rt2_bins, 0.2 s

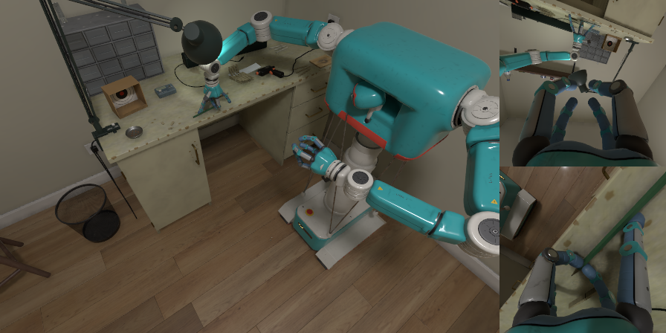R 436 -555 757, -1 0 -100, -4 -100 0, 2, tips 0 -8 111, 81 0 120, 0 8 111, -77 0 121. L 415 -21 936, 12 -99 -5, 49 10 -87, 28, tips 0 21 123, 20 0 123, 0 -21 123, -21 0 123. Camera 881 372 1540, -37 -52 -77, -82 57 1

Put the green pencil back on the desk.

0 128 128 127 128 128 128 255 128 127 129 129 128 127 128 128 128 126 128 127 128 128 128 128 128 128 198 128 128 128 128 128 128 128 128 128 128 128 128
